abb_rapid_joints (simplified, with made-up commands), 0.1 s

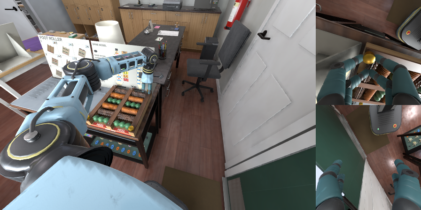R joints 122 84 -91 132 114 -110 -29, 316 -302 263, 0 0 -100, 16 99 0, 112, tips 19 -66 131, 19 66 131, -19 66 131, -19 -66 131. L joints 83 54 -88 72 -98 92 -126, 531 402 75, -9 12 -99, -81 -59 0, 20, tips 19 19 131, 19 -17 131, -19 -5 128, -19 7 128. Torso joints 612. Base. Head 33 49. Camera 119 42 549, 55 36 -75, 55 -84 0
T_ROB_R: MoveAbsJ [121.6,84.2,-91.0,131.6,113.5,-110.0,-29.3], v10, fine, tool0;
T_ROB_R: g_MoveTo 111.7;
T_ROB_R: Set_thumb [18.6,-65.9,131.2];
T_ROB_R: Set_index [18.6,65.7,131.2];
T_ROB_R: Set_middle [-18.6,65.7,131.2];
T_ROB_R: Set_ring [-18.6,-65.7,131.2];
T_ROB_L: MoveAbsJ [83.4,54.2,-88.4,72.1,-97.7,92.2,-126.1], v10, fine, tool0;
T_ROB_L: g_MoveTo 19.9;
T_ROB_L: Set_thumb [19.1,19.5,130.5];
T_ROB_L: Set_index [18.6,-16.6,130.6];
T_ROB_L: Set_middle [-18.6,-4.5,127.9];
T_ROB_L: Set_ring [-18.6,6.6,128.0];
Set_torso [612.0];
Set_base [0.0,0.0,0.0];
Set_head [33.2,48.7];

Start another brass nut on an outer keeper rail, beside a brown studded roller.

T_ROB_R: MoveAbsJ [121.6,84.1,-90.9,131.6,113.6,-110.0,-29.2], v10, fine, tool0;
T_ROB_L: MoveAbsJ [85.7,52.7,-92.6,74.8,-103.5,91.8,-147.9], v200, fine, tool0;
T_ROB_L: g_MoveTo 5.2;
T_ROB_L: Set_thumb [18.9,5.5,125.8];
T_ROB_L: Set_index [18.6,4.5,121.2];
T_ROB_L: Set_middle [-18.6,6.4,122.0];
T_ROB_L: Set_ring [-18.6,-5.7,121.5];
Set_base [-0.1,0.2,0.0];
